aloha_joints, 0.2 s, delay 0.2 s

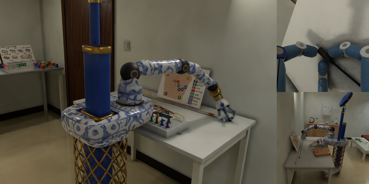R joints 19 81 4 44 -50 53 -79, 657 -336 8, 1 -58 -81, -1 81 -58, 23, tips 0 -19 133, 17 10 132, -17 10 133. Torso joints 592. Base. Camera -835 -924 614, 69 67 -28, 70 -72 3
[0.337, 1.418, 0.076, 0.766, -0.868, 0.924, -1.384, 0.16, 0.000, -0.019, 0.133, 0.017, 0.010, 0.132, -0.017, 0.010, 0.133, 0.592, 0.000, 0.000, 0.000]

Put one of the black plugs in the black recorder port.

[0.339, 1.416, 0.072, 0.785, -0.879, 0.897, -1.387, 0.05, 0.000, -0.011, 0.133, 0.009, 0.005, 0.133, -0.008, 0.005, 0.133, 0.592, 0.000, 0.000, 0.000]
